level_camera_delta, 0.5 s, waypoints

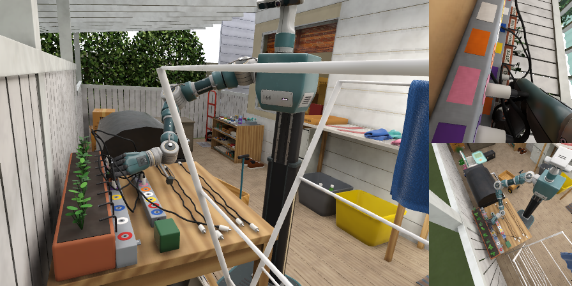R -339 356 852, -92 40 1, -11 -23 -97, 12, tips 17 28 106, 17 66 107, 6 44 73, -10 40 65, -22 39 57. Base. Camera 421, 2 25 97, 100 -6 0

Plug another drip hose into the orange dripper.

R557435488501498483501t502500501i499500501m500500501r500500502l500500502 B500500500
